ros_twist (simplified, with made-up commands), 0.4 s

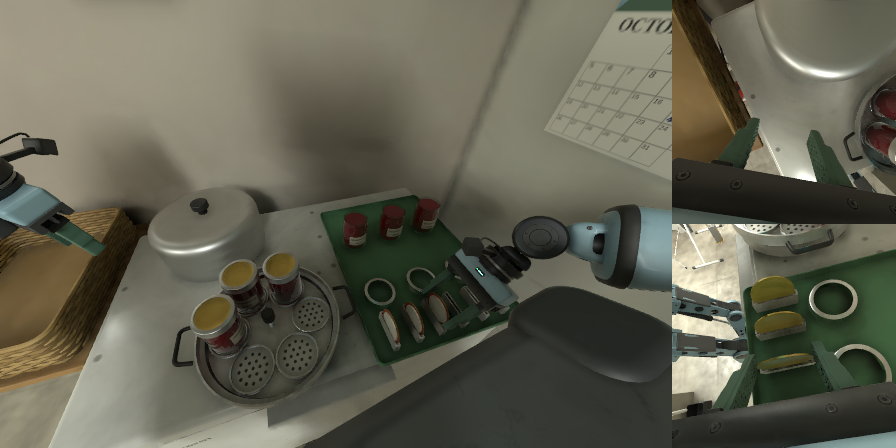R 304 -319 57, 9 63 -77, 99 -13 1, 65. L 606 255 203, 13 -11 -99, -67 -74 -1, 58. Base. Camera 177 -34 496, 67 -30 -68, -41 -91 0

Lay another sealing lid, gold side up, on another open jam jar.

right_twist: {linear: {x: 0.043, y: 0.009, z: 0.114}, angular: {x: -0.46, y: 0.01, z: 0.55}}
right_gripper: {position: 0.061}
left_twist: {linear: {x: 0.000, y: 0.000, z: 0.000}, angular: {x: 0.00, y: 0.00, z: 0.00}}
left_gripper: {position: 0.058}
cmd_vel: {linear: {x: 0.000, y: 0.000}, angular: {z: 0.000}}
